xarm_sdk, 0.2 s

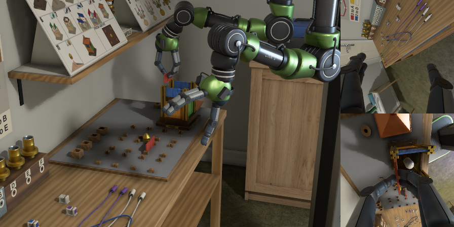R 492 -241 202, -2 11 -99, -90 42 7, 0, tips 0 -8 145, 12 8 147, -12 9 146. L 461 419 272, 65 29 -71, -65 -29 -71, 126, tips 0 75 145, 12 -74 147, -12 -74 147. Base. Camera 544 1637 790, -3 -93 -37, -100 3 0
right.set_servo_cartesian([492.0, -240.6, 202.2, 176.2, 5.2, -115.4])
right.set_gripper_position(0)
right.move_thumb(0.0, -8.4, 145.4)
right.move_index(11.5, 7.7, 147.1)
right.move_middle(-11.5, 8.5, 146.3)
left.set_servo_cartesian([461.2, 419.0, 272.2, -135.1, -0.1, -66.0])
left.set_gripper_position(850)
left.move_thumb(0.0, 75.2, 145.4)
left.move_index(11.5, -74.1, 146.5)
left.move_middle(-11.5, -74.1, 146.5)
base.move(0.0, 0.0, 0.0)

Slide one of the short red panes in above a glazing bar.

right.set_servo_cartesian([491.0, -241.1, 197.2, 176.5, 5.2, -115.6])
right.set_gripper_position(1)
right.move_thumb(0.0, -0.3, 141.6)
right.move_index(11.5, 0.0, 144.0)
right.move_middle(-11.5, 1.7, 143.3)
left.set_servo_cartesian([461.3, 419.1, 272.1, -135.2, -0.1, -66.0])
